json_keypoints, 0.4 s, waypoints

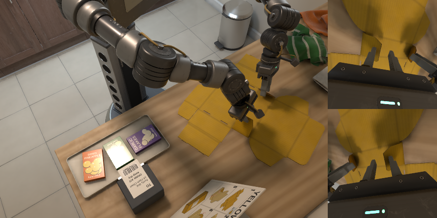R 670 -68 930, 26 33 -91, 1 -94 -34, 36. L 668 72 930, 26 -33 -91, 1 -94 34, 36. Base. Camera 789 -678 1825, -37 41 -83, 79 61 -5
{"right": {"points": [638.5, -107.5, 1038.4, 669.4, -41.4, 939.2, 670.0, -93.7, 920.1]}, "left": {"points": [637.2, 111.3, 1038.7, 668.6, 46.0, 939.1, 668.2, 98.3, 920.2]}, "base": [0.0, 0.0, 0.000]}

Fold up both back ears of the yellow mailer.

{"right": {"points": [640.0, -94.3, 1000.7, 670.4, -23.8, 904.4, 670.8, -75.2, 883.0]}, "left": {"points": [638.4, 98.9, 1000.9, 669.7, 28.2, 905.0, 669.4, 79.5, 883.3]}, "base": [0.2, 0.0, 0.000]}
